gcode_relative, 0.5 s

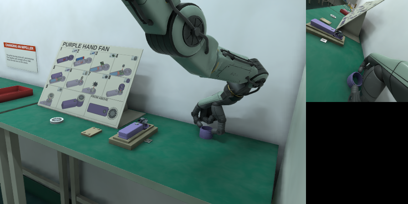R 691 -72 21, 0 0 -100, 34 94 0, 28, tips 22 24 129, 22 89 131, 8 52 90, -13 49 79. Camera -90 -336 368, 80 51 -30, 55 -83 5

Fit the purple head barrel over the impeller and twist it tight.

G91 G1 X-0.1 Y-0.1 Z-0.5 A0.0 B0.0 C0.0 S20.0
M100 (thumb) -0.3 2.7 -0.6
M100 (index) -0.2 -2.6 -1.2
M100 (middle) 0.0 -0.4 -3.0
M100 (ring) 0.0 0.0 -2.6
